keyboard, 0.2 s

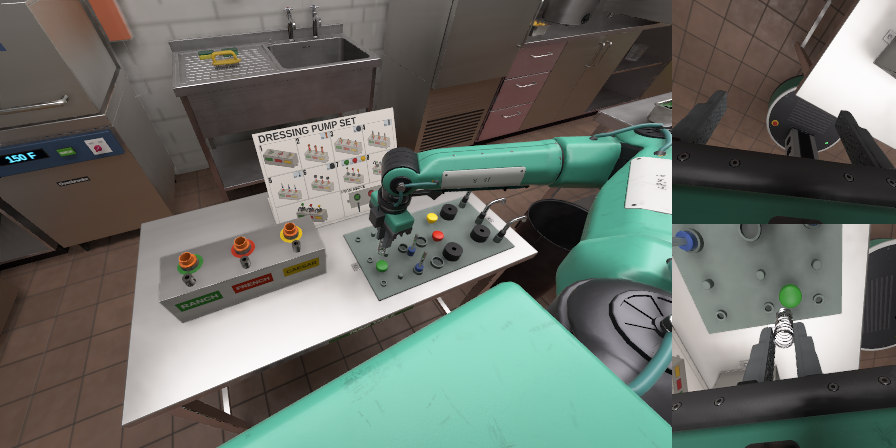R 120 524 414, -1 100 0, 39 1 -92, 19. L -529 375 95, 0 100 0, 74 0 67, 110. Base. Head -27 48. Camera 651, 0 75 66, 100 0 0

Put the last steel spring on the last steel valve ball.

R> a44 r21 w6 x3
